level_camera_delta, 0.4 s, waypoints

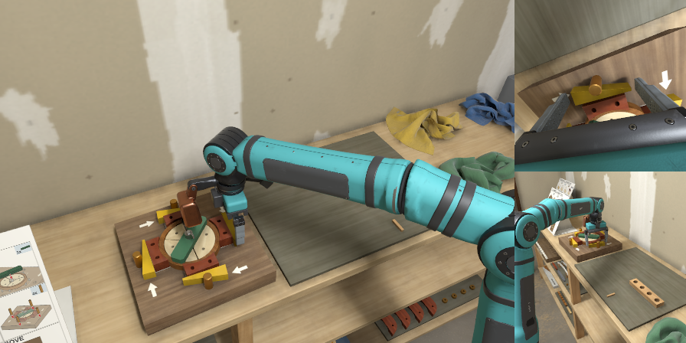R -66 771 678, 0 100 0, 30 0 -95, 110. Camera 1710, -1 67 75, 100 1 0

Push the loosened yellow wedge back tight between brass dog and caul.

R474410487
